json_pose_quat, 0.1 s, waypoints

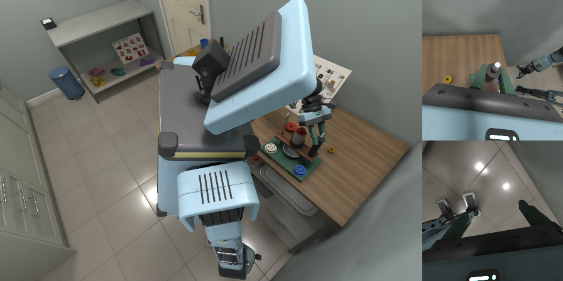R 118 -300 393, 0 0 -100, -2 -100 0, 110. L 471 -17 1056, 13 -69 -71, -98 -18 0, 27. Base. Camera 31 -427 1716, 2 60 -80, 99 -14 -8
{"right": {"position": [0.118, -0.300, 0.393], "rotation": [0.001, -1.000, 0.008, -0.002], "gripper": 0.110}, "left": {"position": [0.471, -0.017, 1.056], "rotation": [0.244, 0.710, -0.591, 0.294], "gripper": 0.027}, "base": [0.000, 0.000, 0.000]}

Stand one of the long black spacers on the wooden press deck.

{"right": {"rotation": [0.000, -1.000, 0.000, 0.000]}, "left": {"rotation": [0.244, 0.710, -0.592, 0.294], "gripper": 0.044}, "base": [0.000, 0.000, 0.001]}
